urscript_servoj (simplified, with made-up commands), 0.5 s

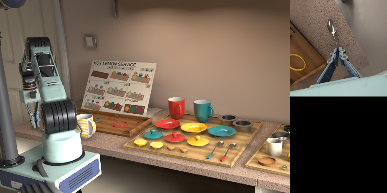R joints -53 52 6 66 -5 63 168, 383 519 821, 0 -1 -100, -94 33 0, 5. Torso joints 259. Base. Camera -829 -866 1411, 82 50 -27, 50 -86 -6
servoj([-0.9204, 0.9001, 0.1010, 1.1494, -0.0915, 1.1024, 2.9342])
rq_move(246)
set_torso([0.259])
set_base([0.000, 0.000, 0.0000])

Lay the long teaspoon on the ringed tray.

servoj([-0.8767, 0.7250, 0.1175, 1.2692, -0.0636, 1.0910, 2.8703])
rq_move(255)
set_base([0.000, 0.000, 0.0001])
